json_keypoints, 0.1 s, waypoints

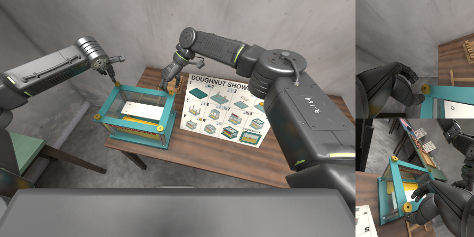R 547 29 234, 0 0 -100, -51 86 0, 34, tips 13 16 104, 20 62 105, 5 63 105, -8 34 55, -18 33 50. L 597 295 251, 0 0 -100, -89 -45 0, 34, tips 13 -16 104, 20 -63 106, 5 -63 105, -8 -34 55, -18 -33 50. Base. Head 0 58. Camera 124 1 669, 52 0 -85, 0 -100 0
{"right": {"points": [546.9, 28.3, 353.8, 561.1, 5.5, 233.8, 533.8, 52.0, 233.8], "thumb": [12.5, 16.0, 104.1], "index": [19.8, 62.4, 104.9], "middle": [4.9, 62.7, 105.0], "ring": [-8.0, 34.1, 55.3], "little": [-17.5, 33.3, 50.1]}, "left": {"points": [597.1, 294.7, 371.1, 572.5, 282.5, 251.2, 621.0, 306.9, 251.0], "thumb": [12.6, -16.0, 104.2], "index": [19.5, -63.1, 105.7], "middle": [4.9, -62.6, 105.2], "ring": [-8.4, -33.6, 55.5], "little": [-18.0, -32.8, 49.6]}, "base": [0.0, 0.0, 0.000], "head": [0.000, 1.018]}

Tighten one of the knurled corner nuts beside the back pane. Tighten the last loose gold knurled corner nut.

{"right": {"points": [546.1, 29.5, 353.2, 560.3, 6.5, 233.2, 533.0, 53.1, 233.2], "thumb": [12.4, 16.1, 104.1], "index": [20.1, 62.0, 104.8], "middle": [3.5, 62.1, 105.2], "ring": [-8.0, 34.2, 54.0], "little": [-18.3, 33.3, 48.5]}, "left": {"points": [604.3, 293.6, 353.5, 581.9, 278.2, 233.6, 626.3, 308.9, 233.5], "thumb": [12.7, -15.8, 104.2], "index": [19.5, -63.1, 105.2], "middle": [4.9, -62.7, 105.1], "ring": [-8.5, -33.5, 54.9], "little": [-17.3, -32.8, 48.9]}, "base": [-0.2, 0.2, 0.001], "head": [-0.005, 1.011]}
